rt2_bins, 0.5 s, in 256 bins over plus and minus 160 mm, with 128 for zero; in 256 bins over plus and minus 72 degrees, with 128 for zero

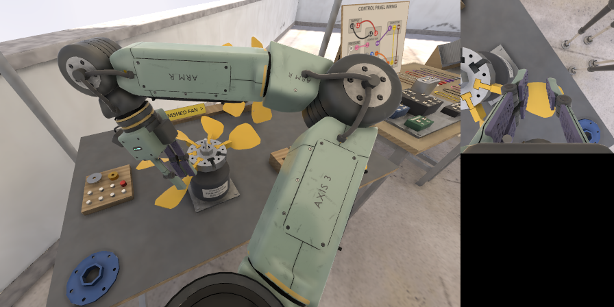R 515 83 234, -9 -34 -94, -97 26 0, 26. Base. Camera 239 -6 559, 72 -5 -69, -7 -100 0

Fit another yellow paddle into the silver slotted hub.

0 155 64 118 128 128 50 199 128 128 128
